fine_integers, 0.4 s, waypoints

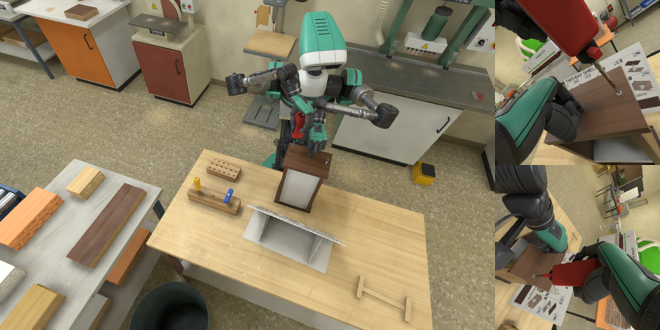R 509 -93 497, 37 -13 -92, 30 95 -2, 29, tips 4 28 122, 26 77 126, 3 66 125, -12 63 121, -27 66 109. L 512 -15 350, 33 -1 -94, -94 -5 -33, 0, tips 21 -44 80, 17 -50 125, 6 -43 74, -10 -40 66, -22 -39 60. Base. Camera 1261 -233 1209, -60 -5 -80, -12 99 3
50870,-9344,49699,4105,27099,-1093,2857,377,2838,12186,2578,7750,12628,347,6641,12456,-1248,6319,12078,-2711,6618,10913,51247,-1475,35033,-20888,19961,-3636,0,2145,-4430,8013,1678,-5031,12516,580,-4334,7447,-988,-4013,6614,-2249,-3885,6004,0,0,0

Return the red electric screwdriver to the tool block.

51197,-9405,51110,4060,27066,-1206,1354,631,4058,11896,2258,6140,12347,444,6563,12404,-1246,6326,12075,-2704,6628,10912,51745,-1354,32929,-21016,20095,-3132,0,2172,-4477,8086,1582,-5808,12610,578,-4334,7438,-986,-4013,6605,-2291,-3813,6044,6,3,-2
